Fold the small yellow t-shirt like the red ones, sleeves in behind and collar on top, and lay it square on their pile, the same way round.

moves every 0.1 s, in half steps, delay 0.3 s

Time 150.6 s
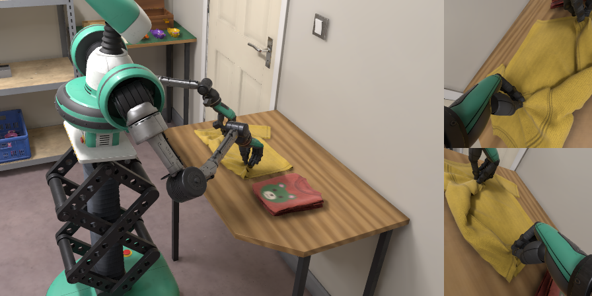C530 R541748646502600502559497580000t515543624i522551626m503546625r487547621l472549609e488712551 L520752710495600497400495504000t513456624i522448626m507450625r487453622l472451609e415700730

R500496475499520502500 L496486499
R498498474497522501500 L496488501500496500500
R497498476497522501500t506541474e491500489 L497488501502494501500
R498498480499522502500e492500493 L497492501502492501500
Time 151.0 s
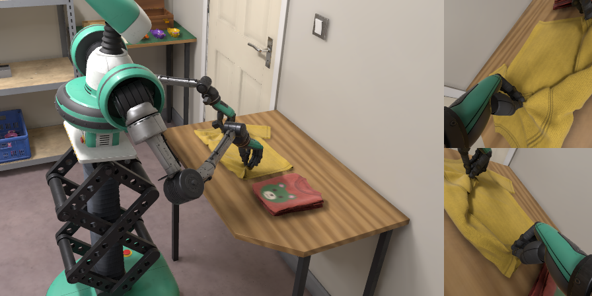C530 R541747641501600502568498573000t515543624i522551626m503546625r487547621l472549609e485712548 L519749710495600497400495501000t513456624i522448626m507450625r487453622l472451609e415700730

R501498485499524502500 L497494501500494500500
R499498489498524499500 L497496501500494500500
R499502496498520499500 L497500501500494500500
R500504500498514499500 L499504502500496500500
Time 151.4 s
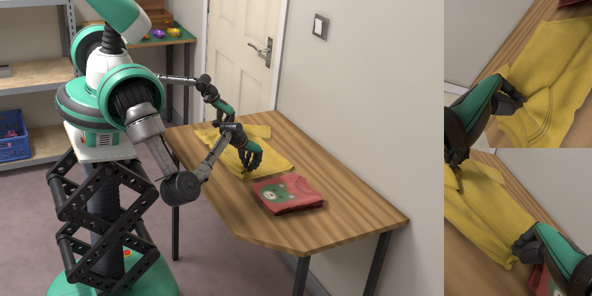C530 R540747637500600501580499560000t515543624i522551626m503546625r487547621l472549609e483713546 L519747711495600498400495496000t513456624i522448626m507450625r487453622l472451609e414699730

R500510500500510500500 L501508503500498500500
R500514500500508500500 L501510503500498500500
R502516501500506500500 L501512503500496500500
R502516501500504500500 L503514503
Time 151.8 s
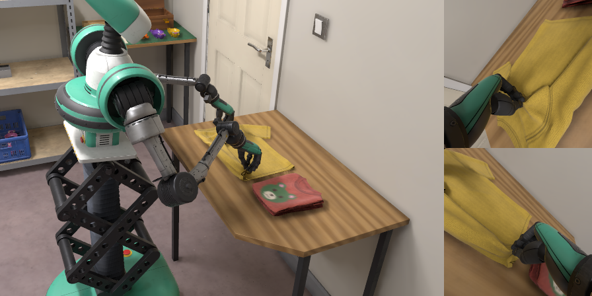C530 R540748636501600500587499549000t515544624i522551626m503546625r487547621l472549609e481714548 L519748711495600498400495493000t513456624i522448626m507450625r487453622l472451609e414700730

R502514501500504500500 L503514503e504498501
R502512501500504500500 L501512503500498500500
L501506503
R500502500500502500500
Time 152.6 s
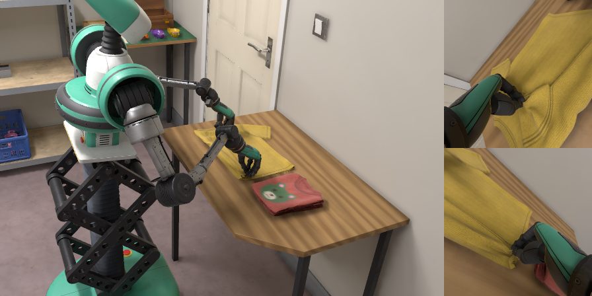C530 R541752636500600500590500543000t515544624i522551626m503546625r487547621l472549609e480716550 L519752712495600497401495490000t513456624i522448626m507450625r487453622l472451609e414700730

hold
R502500501t505535480i496477489m502492495r500503500l499502500 L502500501t507465480i497522489m498509495r500497500l500498500
R506502502t502513493i498496498m501505499r499512501l498509501 L506502500t504486492i498506496m498497498r500492500l499490501
R507502504t500488500i499512500m500515501r499517501l498519501 L510502501t503512500i499487500m499488500r499482500l499483501
R505500504t500480501i499516500m500517501r500518501l501519500 L510502501t503523502i500483499m500485500r500481500l500482500
R506500502t499477501i499517498m501517500r501511499 L508500502t504525502i500482499m500490500l501489499
R506500502t500487501i500510499m501511500r501507499l502506499 L506500502t501514501i500490500m500491501r501493500l501493499
R506496502t500496500i500503499 L506496502t500503500i500498500
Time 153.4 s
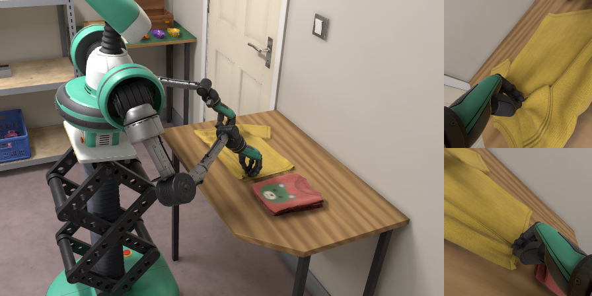C530 R542753636500600500590500543001t515540623i521558626m503556625r487560622l470562610e480716551 L521752712495600497401495490001t513459622i521442626m504442624r487441622l471438610e416700729

R506492500t500501500i500499500m500501500 L506494502501498498500
R507484498 L506484502m500499500
R505474497 L506476502503496499500t500499500
R506468496 L505468504503496499500
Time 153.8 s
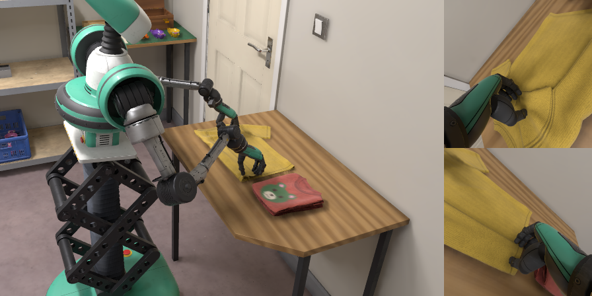C530 R543753637500600500590500543032t515523624i521571625m504570625r488569621l472571609e481716551 L522752713495600497401495490032t515478624i521429625m504432625r488430622l472429609e417700729

R508466496 L504466506501496498500
R513466500 L507468511501490498500
R520468502 L512470514503482499500
R532468506 L517470520503480499500
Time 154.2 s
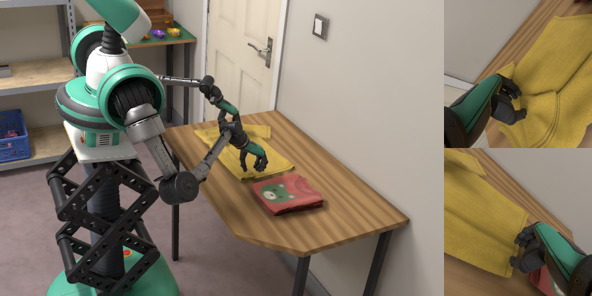C530 R545747636500600500590500543030t515524624i521570625m504569625r488570621l473572609e483715551 L524747713497600498401496487030t515476624i521430625m504431625r488430622l472429609e418699729

R542468512 L519470527501480498500
R549468516 L520468536501480498500
R557468519 L524466542503478499500
R565468521 L527468547503478499500
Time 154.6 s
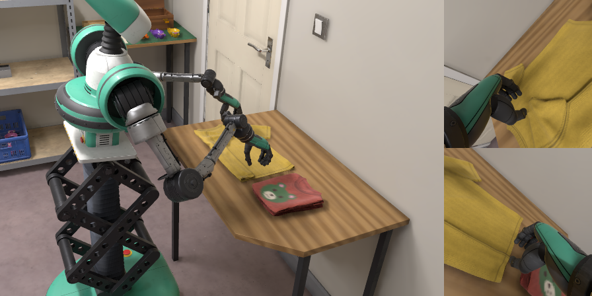C530 R550740637500600501590500543030t515524624i521570625m504569625r488570621l473572609e488713555 L526740717498600499403498475030t515476624i521430625m504431625r488430622l472429609e421698729

R563468520 L525470546503482499500
R540480513 L516480528501490498500
R513492504499500497500 L505492510501496498500
hold
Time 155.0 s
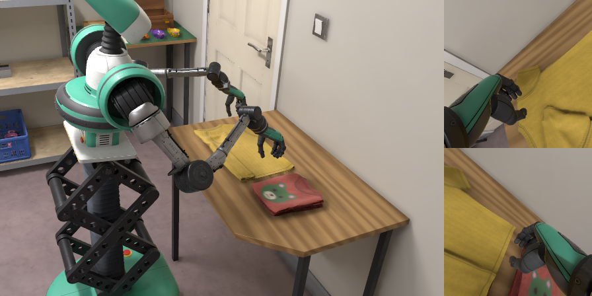C530 R563733641500600500590500543030t515524624i521570625m504569625r488570621l473572609e496708564 L532733727499600500409499460030t515476624i521430625m504431625r488430622l472429609e426696729

L499498497
hold
hold
R500506500 L500506500
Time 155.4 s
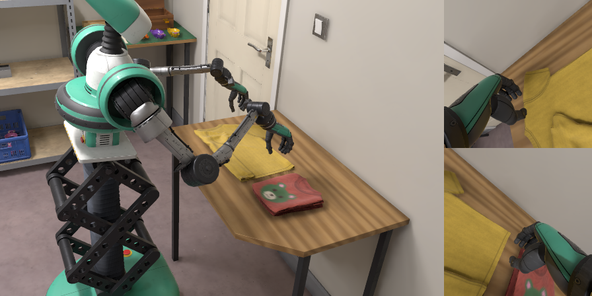C530 R566731642500600500590500544030t515524624i521570625m504569625r488570621l473572609e497708565 L533731729500600500410500457030t515476624i521430625m504431625r488430622l472429609e427695729

R500522500499500502500e497526503 L500520500e503536490
R498540499e494552511 L500538500499500502500e506568483
R500554500e492566510 L501554498e506582481
R502550501e492562510 L502550501e506576483
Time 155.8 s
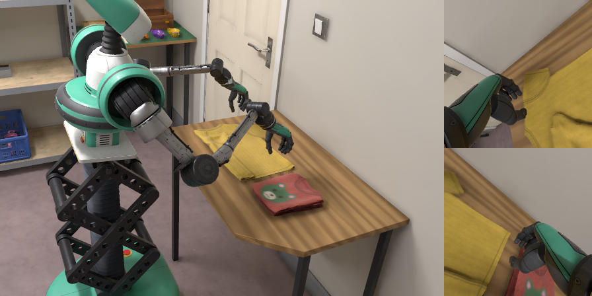C530 R567732642501600500590500543030t515524624i521570625m504569625r488570621l473572609e497708565 L533732729500600500410500457030t515476624i521430625m504431625r488430622l472429609e427696728

R500542500e494560511 L500544500e504570487
R498528499e499556510 L498530499e506566489
R500514500501500498500e503548511 L500512500501500498500e509556490
R502500501e501524509 L500498500e508532490
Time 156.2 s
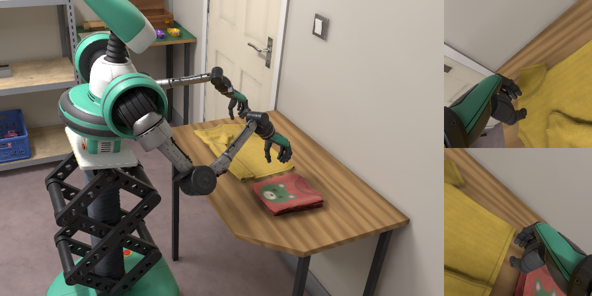C530 R566744642499600500590501543030t515524624i521570625m504569625r488570621l473572609e495724568 L533744729499600499410499457030t515476624i521430625m504431625r488430622l472429609e428715724

R500494500
hold
hold
hold
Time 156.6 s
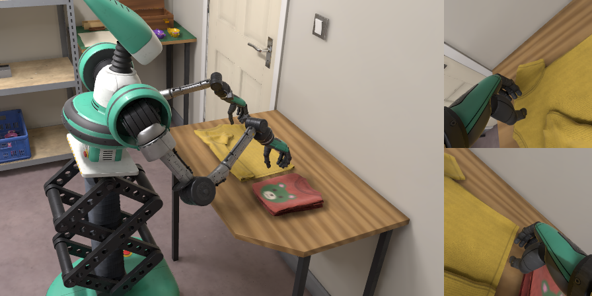C530 R567746642500600500590500543030t515524624i521570625m504569625r488570621l473572609e496730570 L533746729500600499410500457030t515476624i521430625m504431625r488430622l472429609e429723722

R508502507t500504500i500496500m500495500r500495500l500495500 L514502502500498500500t500496500i500504500m500504500r500504500l500504500
R514500515 L528502505502496501500
R519500519i500496500 L536500505502494501500t500496499i500501500m500501499
R523502520t500503500i500499500m500499500 L540500507500494500500t501487497i500505499m500504499
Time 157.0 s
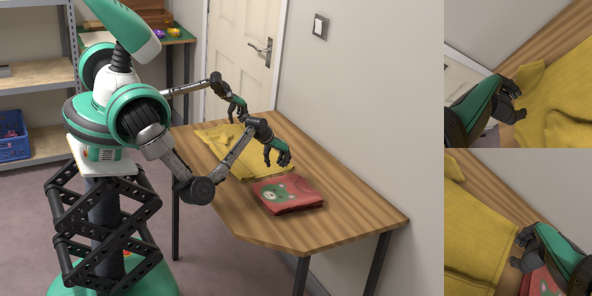C530 R567746642500600500590500543030t515524624i521569625m504569625r488570621l473572609e496729570 L533746729500600500410500457030t515476624i521431625m504431625r488430622l472429609e430722722

R526500523t501512497i500494499m500498499 L546500508501494498500t500498500i500501500m500501500
R526502525t500500501i500499500m499500500 L549502510501492498500t500493498i500505499m500503499
R527502526t500506498i500496499m500497499 L551502510501490498500t499506502i500499501m500499501
R529502526500500500500t499495502i500502501m500501501 L553502511503492499500
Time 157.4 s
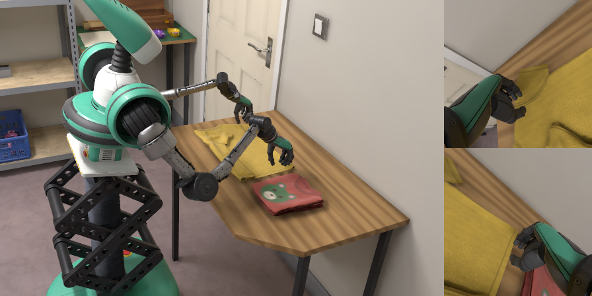C530 R571747646500600500590500544021t515529624i521565625m504564625r488565621l472567609e499727575 L542747730499600500412499453016t516466623i521435625m504435625r488434622l472432609e439720719

R529504526 L553504511502492501500
R528506524t500495501 L551506510501492498500
R524510523 L546508508501492498500t500501500
R521510519 L541510509503492499500
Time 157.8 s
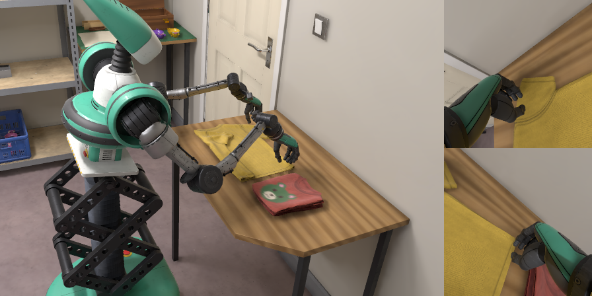C530 R577747652499600500590501544016t515532624i521563625m504563625r488565621l472567609e502724582 L553747732499600500415500448020t515470624i521435626m504435626r488434622l472432609e450714714

R518510516 L535510507503494499500
R515510511 L527508507501496498500
L514504502
L504500501
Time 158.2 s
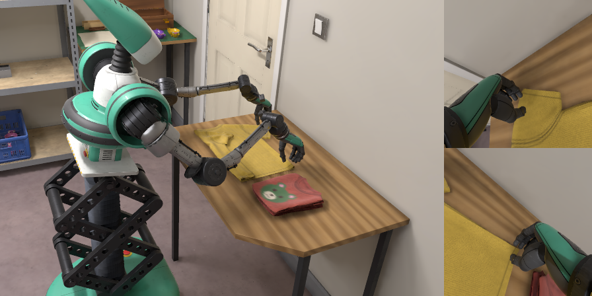C530 R582749657499600500590501544020t515529624i521564626m504564626r488565621l472567609e504721586 L562749734499600500418499443022t515472625i521435626m504435626r488434622l472432609e457708710

R498500499
L500500500500498500500
L500500500
hold
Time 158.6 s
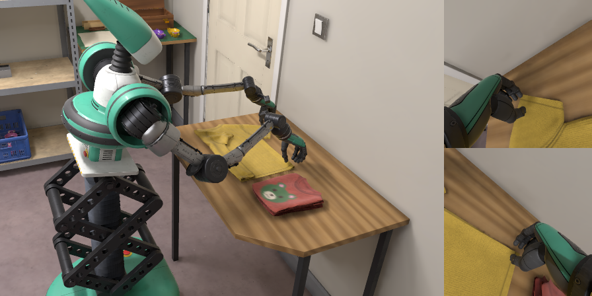C530 R584750658499600500590500544020t515529624i521564626m504564626r488565621l472567609e505720588 L566751735500600500419500442022t515472625i521435626m504435626r488434622l472432609e461704708

L498500499
R497506497 L498506499
R496512494 L498512499
R494518492501500498500 L499516497503500499500
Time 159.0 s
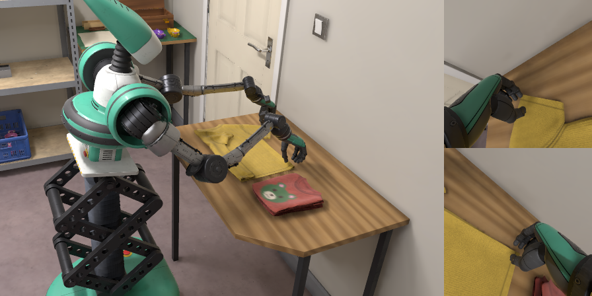C530 R584751658500600500590500544020t515529624i521564626m504564626r488565621l472567609e505720588 L566751735500600500419500441022t515472625i521435626m504435626r488434622l472432609e461704707

R494520492 L497516497
R492520491501500498500 L496516499501500498500
R494514492 L498514499
R497508495 L498508499
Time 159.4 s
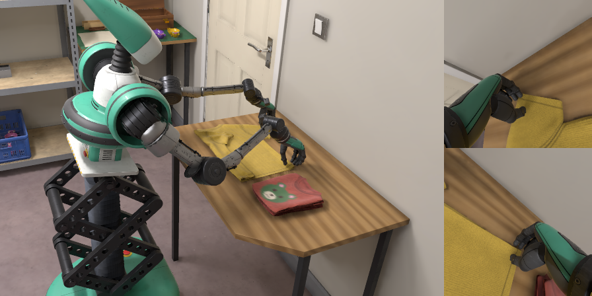C530 R583754657500600500590499544020t515529624i521564626m504564626r488565621l472567609e504722587 L566753734500600501419501441022t515472625i521435626m504435626r488434622l472432609e461705707

hold
hold
hold
Rt499499501 L500502500
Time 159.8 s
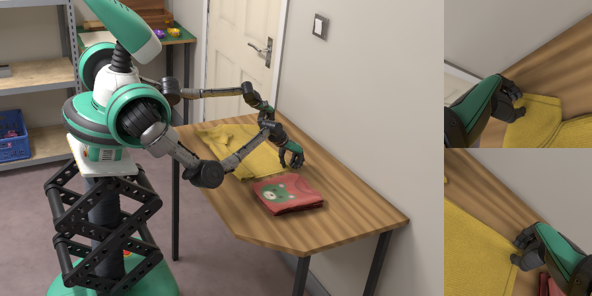C530 R583756656501600501590499543019t516530624i521564626m504564626r488565621l472567609e502724585 L565756734501600501419501441021t515471625i521435626m504435626r488434622l472432609e460707707

L500506500
hold
Li500499500
hold
Rt498498500 Lt501501500
Rt499502500i500496500m500497500r500498500l500497500 Lt501497500i500503500m500504500r500504500l500503500
Rt499505500i500494500m500494500r500495500l500495500 Lt500495500i500505500m500506500r500506500l500505500
Rt500505500i500494500l500495500 Li500506500m500506500r500506500l500505500
Rt500505500i500494500m500494500r500495500l500495500 Lt500495500i500506500m500506500r500506500l501505500
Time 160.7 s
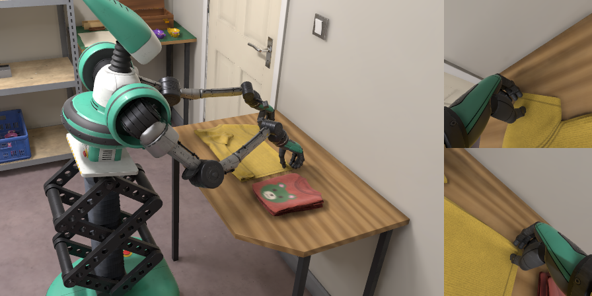C530 R583756656501600501590499543018t515530624i521564626m504564626r488565621l472566609e502724585 L565756734501600501419501441021t515471624i521435626m504436626r488435622l472433609e460707707

Rt500505500i500493500m500494500r500495500l500495500 Lt500495500i500506500m500506500r500506500l501505500
Rt500505500i500493500m500494500r500495500l500495500 Lt500495500i500506500m500506500r500506500l500505500
Rt500506500i500493499m500494500r500495500l500495500 Lt500495500i500506500m500506500r500506499l500505500
Rt500507499i500493498m500494499r500495500l500495500 Lt500494499i500507499m500506499r500506499l500505500
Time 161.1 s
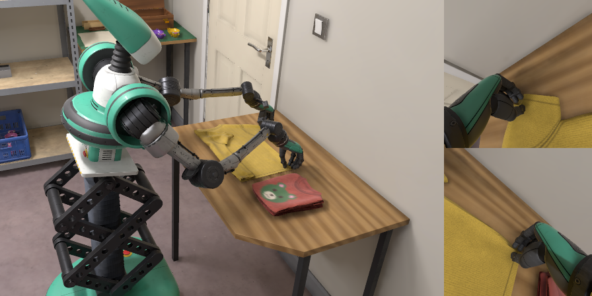C530 R582756655501600501590499543006t515535625i521556626m504556626r488558622l472559609e502724585 L565756734501600501419501441008t515466625i521442626m504443626r488443622l473440609e460707707

Rt500508499m500494499r500495500l500494500 Lt500494499i500507498m500506499r500505500l500505500
Rt501512496i499492497m500497498r500493500l501494500 Lt500494499i500506498m500505499r500504500l500505500
Rt503529488i498484493m501493496 Lt501491497i499505498m500502499r500503500l500505500
Rt506542476i497475488m501489493 Lt503474489i498514494m500507496
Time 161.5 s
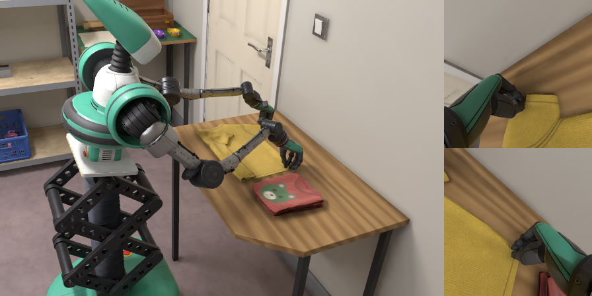C530 R582756656501600501590499544000t515538625i521552626m504551626r488553622l472554609e502724585 L565756734501600501419502441000t514462625i521448626m504450626r488449621l472445609e460707707

Rt507546472i497473486m501487493 Lt506460478i497522489m501511493
Lt507456473i497525487m501513492
Lt507465477
Lt507470480m502509494
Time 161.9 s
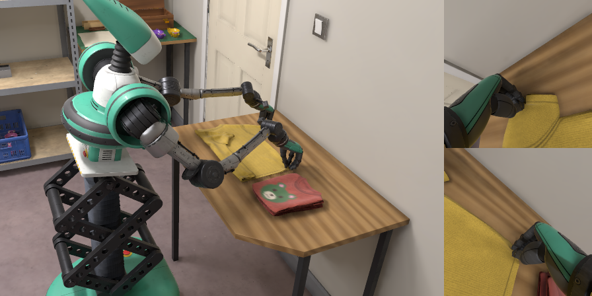C530 R582756656501600501590499544000t513541624i521550626m502550625r488547622l473549609e502724585 L565756734501600501419501441000t514454622i522452625m503453625r488453622l472451609e460707707

Lm501510494
hold
Li497522488
hold
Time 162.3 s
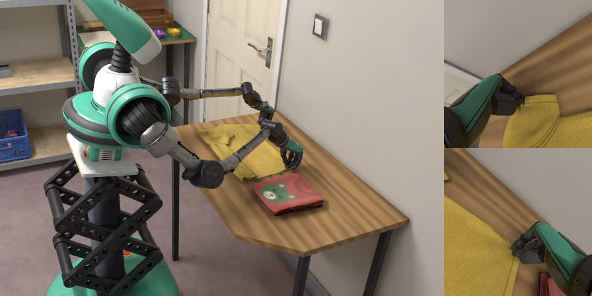C530 R583756655501600501590498543000t515542624i522551626m507551626r488547622l473549609e502724585 L565756734501600501419501441000t514448620i521452625m504453624r488453622l472451609e460707707

hold
Lm502511494
hold
hold
hold
Rt506542474
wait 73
R498500499501500498500 L500492500501500498500
R498496499503500497500 L498480499504500495500
R498490499504500495500 L494468498504500493500i497523488
R496486499504500493500m498486492 L491464495502500492500
R492484498505500491500 L487460494502500492500
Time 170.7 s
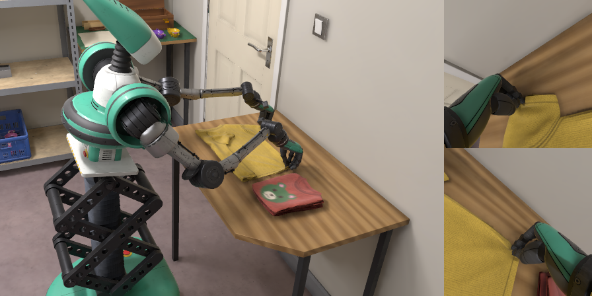C530 R583756656502600501590497544000t515542624i522551626m507552626r488547622l473549609e502724584 L565755734502600502419503441000t514447620i522452625m504453625r488453622l472451609e459708708

R490484497503500490500 L482458490504500493500t507471480i496524487m502512493
R491482495503500490500i496474486 L477456486505500491500t501511505i500498501m500496501r500496500l500496500e470516522
R489484494505500491500 L471458484503502490500t500511504i500497501
R489484494505500491500 L466460483503502490500t500510503i501497501
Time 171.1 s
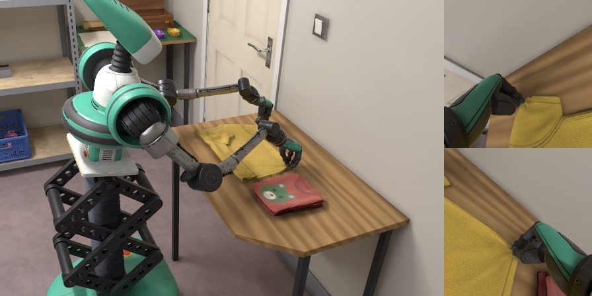C530 R582753655508600504590491543000t514544624i522550626m502551626r488547622l473549609e500726581 L563747733508600505420509441000t514447620i521452625m504454625r488453622l472451609e454712711

R487488494504500493500 L464464482502500492500t500504500i500503499m500499500
R491492495504500495500 L478478489t499505500i500503499m500498500
L493494496t499507501i500501500m499498501
L500500500500500500500t498506501
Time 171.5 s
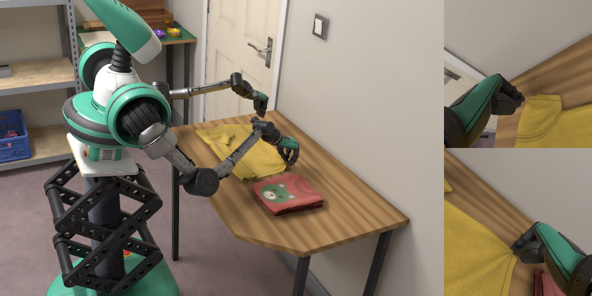C530 R580749654515599507589483543000t514545624i522550626m502551626r488547622l473549609e497728577 L557738730516598508420517442000t514449621i523448626m504452625r488449622l472447609e446717715

hold
Lt498505501i501499500
L500500500t498506501m499497502
R500498500 L504508501499502502500t498512502i502493502m499491502r499494501l499494501
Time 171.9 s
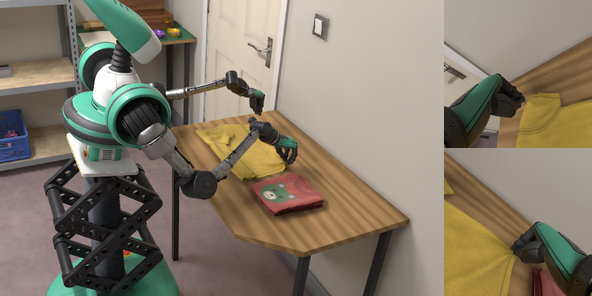C530 R579749654517598508589481543000t514545624i522550626m502551626r488547622l473549609e497729577 L555736729517598508421518442000t514451620i523450626m503453624r488449622l472447609e445717716

L510516501498506506500t497524503i502481504m499480503r499486501l499485501
L514522502498508508500t497530502i503476504m499476502r499482501l500480500
L514526502498508508500t500522501i500479502m500482500r501483499
L513530504498510508500t501511500i499486500m501490499r501489499l501491499
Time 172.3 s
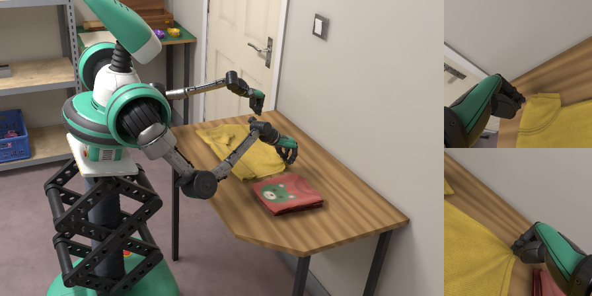C530 R579749654517598508589481543000t514545624i522550626m502551626r488547622l473549609e497729577 L555737730516598508420518442000t513453619i524451625m503451625r488448622l472446609e445717715

L514528502497510510500t502503501i499491499l501495499
L513528504496510511500i498492498m501498499
L511530504497512510500t501499501r500499500
L508528502498510508500t501499501i498496498
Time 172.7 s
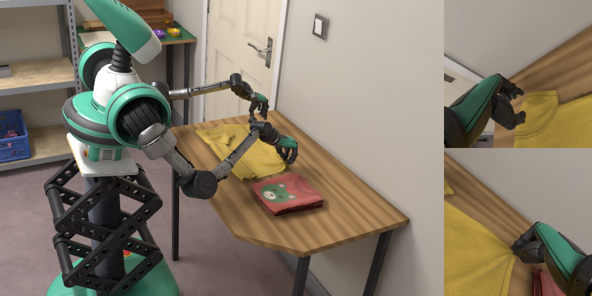C530 R579749654517598508589482543000t514545624i522550626m502551626r488547622l473549609e497729577 L559743730510599505415511448041t512483622i524428629m502426626r488427622l472425609e450714714

L504526501498508506500t501499501i499502498m501500500
L502522501499504504500
L500522500
L500518500t501499501i499501499
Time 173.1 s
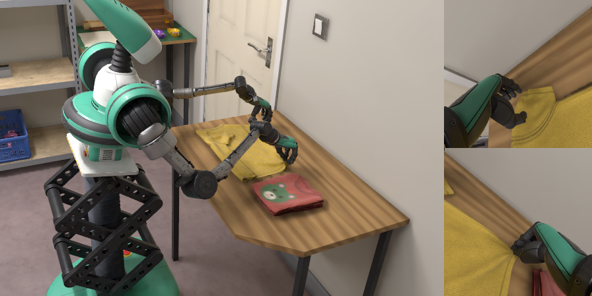C530 R579749654517598508589482543000t514545624i522550626m502551626r488547622l473549609e497729577 L561750731502600502411503455044t513482623i522422628m503425625r488425622l473423609e453712712

L500516500
L500512500
L500510500
hold
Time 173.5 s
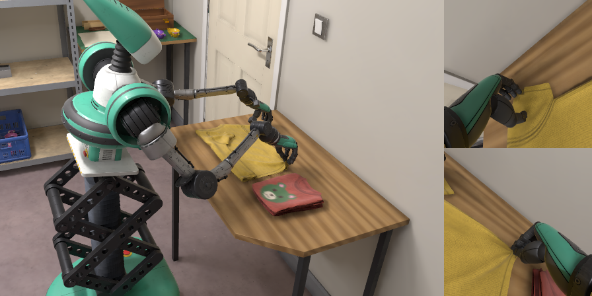C530 R579749654517598508589482543000t514545624i522550626m502551626r488547622l473549609e497729577 L561754731501600501410502456041t514481624i521426626m504425626r488425622l473423609e453712711

Lt501500500
hold
hold
L500504500t501494500i500506500m500505500r500505500l500506500
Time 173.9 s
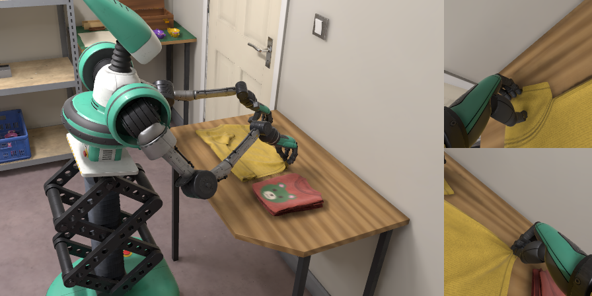C530 R579749654517598508589481543000t514545624i522550626m502551626r488547622l473549609e497729577 L561756731501600501410502456041t514481625i521426626m504425626r488425622l473423609e453712711

L500506500
Li500506500m500506500r500505500l500506500
L497506501t501494500i500506500m500506500r500505500l500505500
Li500506500m500506500r500505500l500505500
L498506499t500494500i500506500m500506500r500505500l500505500
L496506499t500494500i500506500m500506500r500505500l500505500
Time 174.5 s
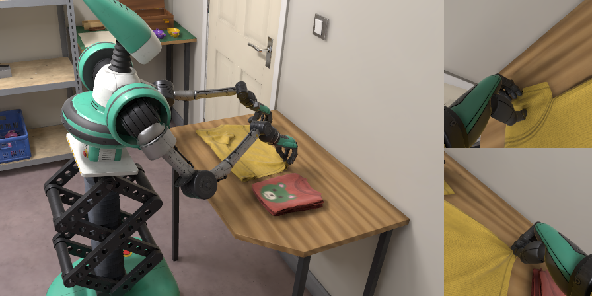C530 R579749654517598508589481543000t514545624i522550626m502551626r488547622l473549609e497729577 L561756730501600501410502456031t515477625i521432626m504431626r488431622l472430609e454712711

Lt500493500i500506500m500506500r500505500l500504500
L496506501t501493500i500507500m500506500r500505500l500504500
L494506500t501493499i500507499m500506499r500505500l500504500
L494506500t501492499i500507499m500506499r500505500l500504500
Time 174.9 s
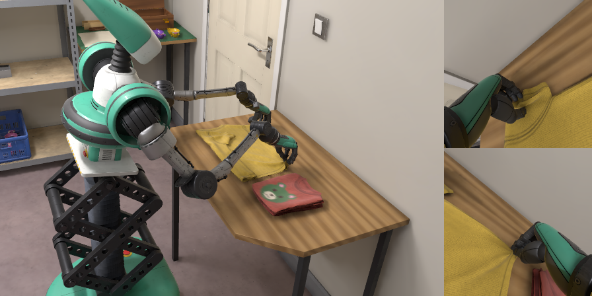C530 R579749654517598508589481543000t514545624i522550626m502551626r488547622l473549609e497729577 L560756730501600501410502456018t514472625i521440626m504439626r488437622l472436609e453713711

L494506498i500506500m500505500r500505500l500504500
L492506498t500494500i500505500m500505500r500505500l500504500
L492506498t500494500i500506499m500505500r500505500l500505500
L492506498t500494500m500506500r500505500l500505500
